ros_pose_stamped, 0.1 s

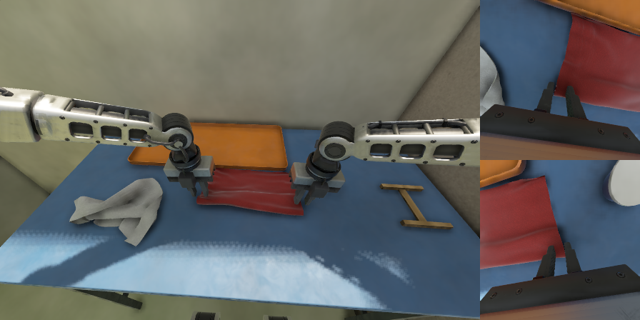R 402 -157 36, 0 7 -100, -1 -100 -7, 19. L 415 131 38, 0 -7 -100, -1 -100 7, 24. Base. Camera 121 4 466, 70 3 -71, 4 -100 0
right_pose: {position: {x: 0.4024, y: -0.1567, z: 0.0356}, orientation: {x: -0.999, y: 0.006, z: -0.001, w: 0.035}}
right_gripper: {position: 0.0190}
left_pose: {position: {x: 0.4147, y: 0.1314, z: 0.0377}, orientation: {x: 0.999, y: -0.004, z: 0.000, w: 0.035}}
left_gripper: {position: 0.0241}
base: {forward: 0.0000, left: 0.0000, turn_left: 0.000}

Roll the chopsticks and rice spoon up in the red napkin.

right_pose: {position: {x: 0.4034, y: -0.1557, z: 0.0236}, orientation: {x: -0.999, y: 0.007, z: -0.001, w: 0.035}}
left_pose: {position: {x: 0.4168, y: 0.1305, z: 0.0238}, orientation: {x: 0.999, y: -0.005, z: 0.000, w: 0.035}}
base: {forward: -0.0001, left: 0.0000, turn_left: 0.000}
